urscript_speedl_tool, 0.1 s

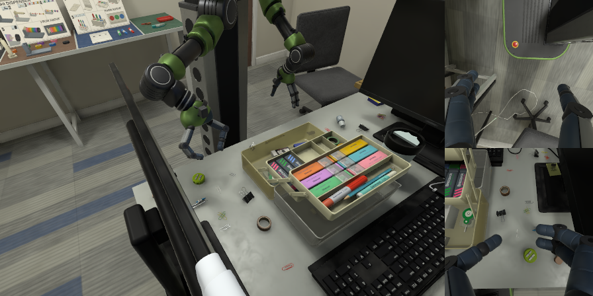R -61 441 452, 28 79 -55, -84 -7 -53, 50, tips 0 -34 131, 12 33 132, -12 33 132. L 258 595 974, 1 100 -6, -58 6 81, 126, tips 0 75 145, 12 -74 147, -12 -74 147. Base. Camera 1328, -4 68 73, 100 6 0

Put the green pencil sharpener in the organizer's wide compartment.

speedl(in_tool([-0.141, 0.047, 0.038, -0.54, 0.01, 0.48]), a=5) # right
rq_move(154) # right
set_thumb([0.000, 0.000, 0.000]) # right
set_index([0.000, 0.000, 0.000]) # right
set_middle([0.000, 0.000, 0.000]) # right
speedl(in_tool([0.000, 0.000, 0.000, 0.00, 0.00, 0.00]), a=5) # left
rq_move(0) # left
set_thumb([0.000, 0.000, 0.000]) # left
set_index([0.000, 0.000, 0.000]) # left
set_middle([0.000, 0.000, 0.000]) # left
set_base([0.000, 0.000, 0.00])
